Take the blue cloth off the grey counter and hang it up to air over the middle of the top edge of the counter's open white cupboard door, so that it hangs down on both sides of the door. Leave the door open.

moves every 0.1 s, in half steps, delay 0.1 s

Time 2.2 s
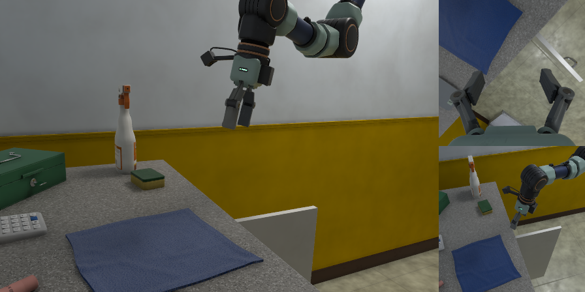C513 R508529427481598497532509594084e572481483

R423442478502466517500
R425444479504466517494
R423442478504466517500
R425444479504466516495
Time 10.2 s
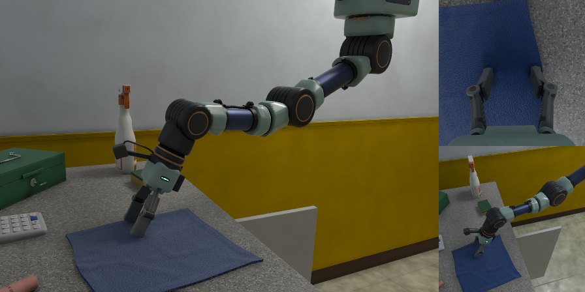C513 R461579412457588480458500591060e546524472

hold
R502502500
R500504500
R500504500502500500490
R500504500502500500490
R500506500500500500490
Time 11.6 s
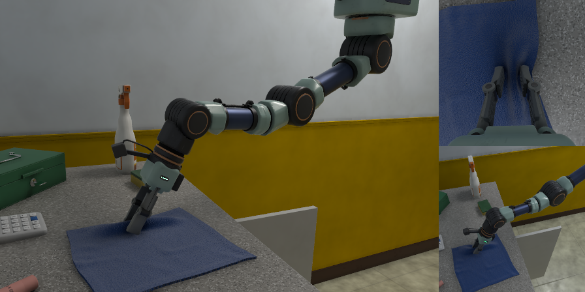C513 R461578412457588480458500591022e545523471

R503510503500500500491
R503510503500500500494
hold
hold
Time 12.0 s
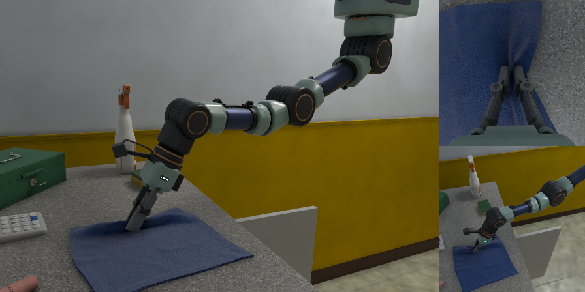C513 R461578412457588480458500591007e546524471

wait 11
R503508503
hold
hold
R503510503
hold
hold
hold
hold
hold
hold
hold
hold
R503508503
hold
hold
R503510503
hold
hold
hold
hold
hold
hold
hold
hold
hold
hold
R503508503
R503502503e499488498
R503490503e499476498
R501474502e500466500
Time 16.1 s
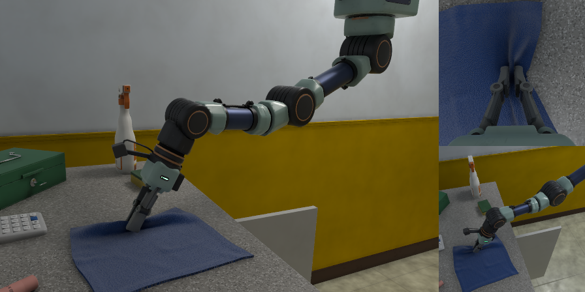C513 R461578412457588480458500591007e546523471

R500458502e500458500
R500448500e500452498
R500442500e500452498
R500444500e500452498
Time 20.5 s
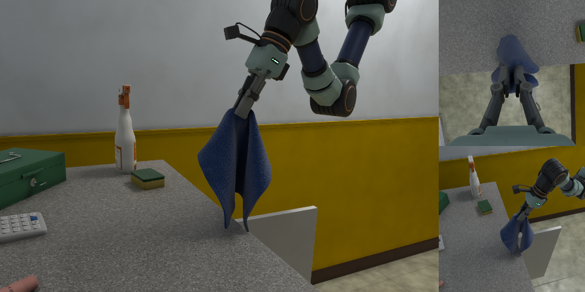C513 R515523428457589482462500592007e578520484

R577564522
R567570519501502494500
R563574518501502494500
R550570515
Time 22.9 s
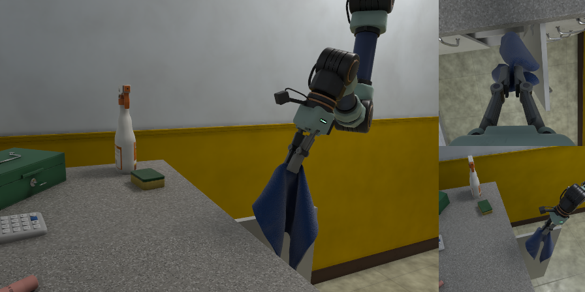C513 R542553437462591486465500594007e599533504

R494508517
R484516537
R475524558500500498500
R471528567
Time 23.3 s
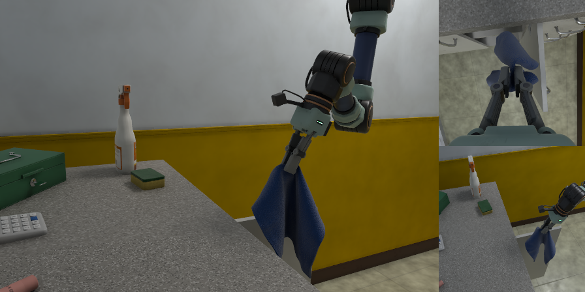C513 R540554440462591486465500594007e600533507

R468534577500500498500
R468538578
R467538574
R467542572
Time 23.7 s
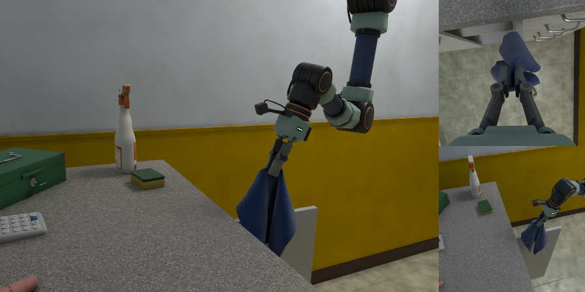C513 R534561456464592486465501594007e604535516

R471546565502504499500
R475552560502506499500
R477558552502510500500
R481562543500512500500
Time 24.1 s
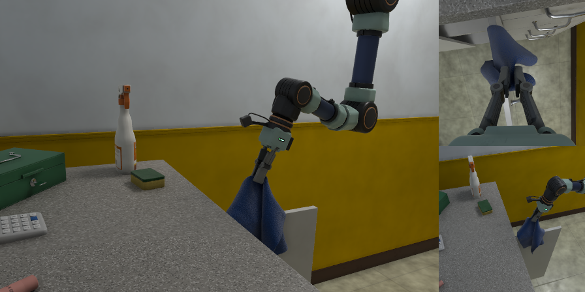C513 R527572470465593487467500594007e608535521

R484562531500512500500
R490562524502508500500
R495562513502506500500
R499562504500504498500
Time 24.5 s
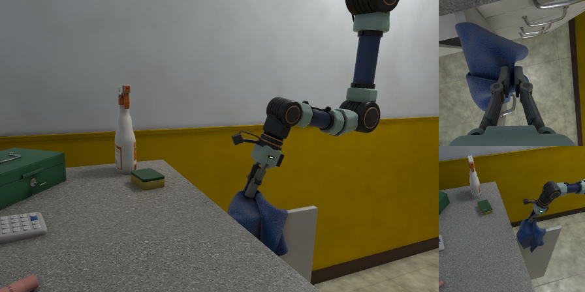C513 R523585478465593490474500597007e610535523

R503558495500500498500
R507552489500496500500
R508540485500494500500
R507530487500494500500
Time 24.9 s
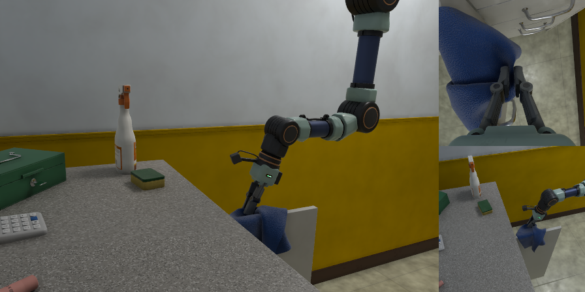C513 R524597477465593491474500597007e609535522

R504516493
hold
hold
hold
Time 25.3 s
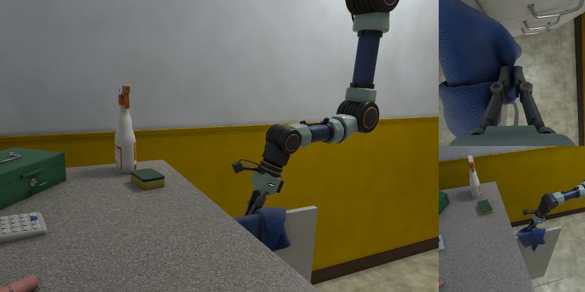C513 R525602476466593490472500596007e609535522

hold
hold
hold
R500500500500500500537
hold
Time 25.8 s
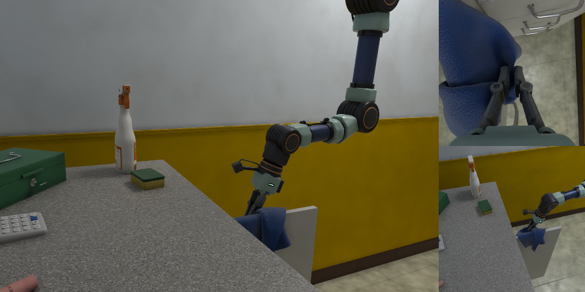C513 R525602476466593490472500596007e609535522

hold
hold
hold
hold
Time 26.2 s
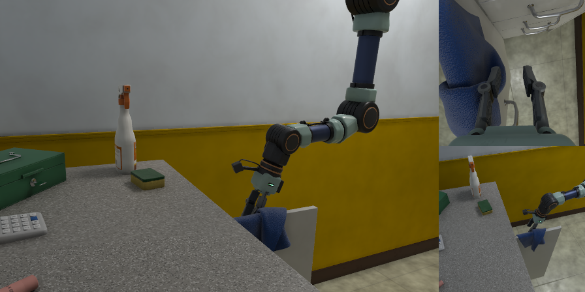C513 R525602476466593490472500596043e609535522

R499490504
R497472514500502498500
R495452521500504498500
R496432526500504500500
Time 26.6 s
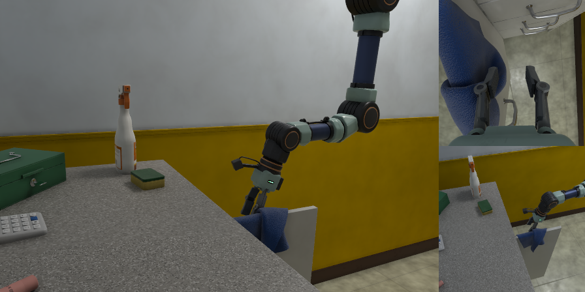C513 R525599477466594490472500596045e609535522

R499416527500506500522
R501406527502506499500
R505402522502508499540
R508402518500508498500
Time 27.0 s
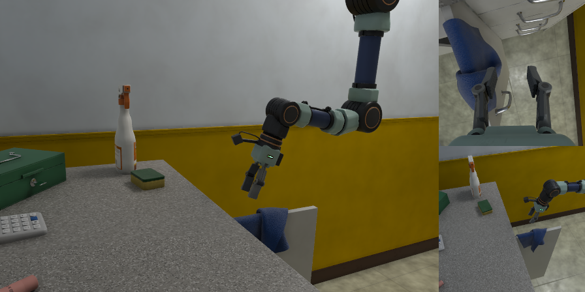C513 R524582483466594491476500597054e611535523

R509412515500506498530
R507430512502504499500
R504452507502504499500
R501480502
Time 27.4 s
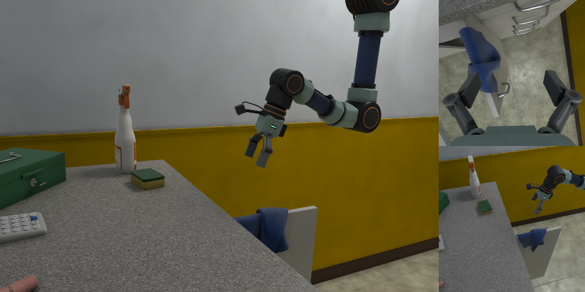C513 R526563486466594493480500598096e610535523

hold
hold
hold
hold
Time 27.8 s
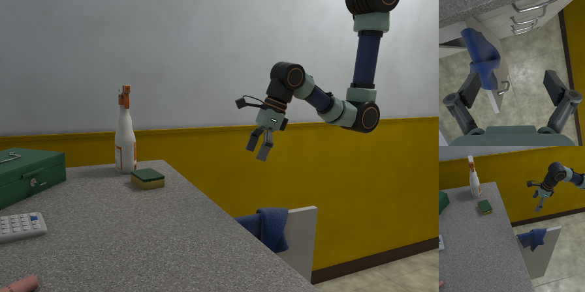C513 R527560486466594494481500598096e609535522

hold
hold
hold
hold
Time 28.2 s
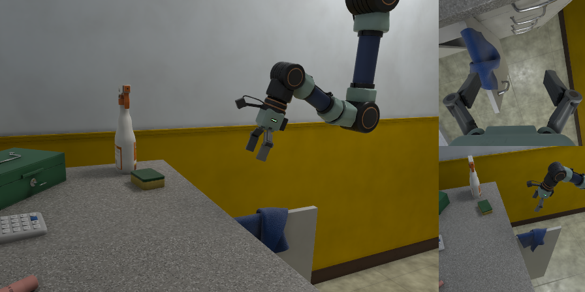C513 R527560486466594494481500598096e609535522

hold
hold
hold
hold
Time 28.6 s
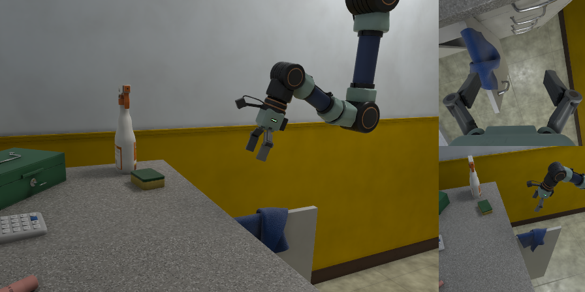C513 R527560486466594494481500598096e609535522

done
